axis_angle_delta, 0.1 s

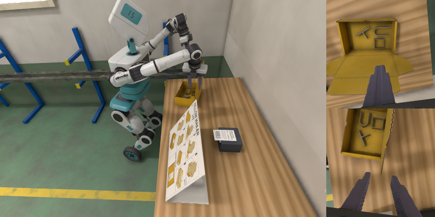R 562 -167 232, 1 26 -97, 100 -3 0, 46. L 484 61 305, 28 2 -96, -10 99 -1, 0. Base. Camera 700 -1043 820, -29 70 -65, 94 33 -7

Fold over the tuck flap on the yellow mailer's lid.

right position: 0.1 0.0 0.0
left position: 4.3 1.3 1.6; rotation: 0.14 -0.03 -0.99 5.0
base: 0.0 0.0 0.0
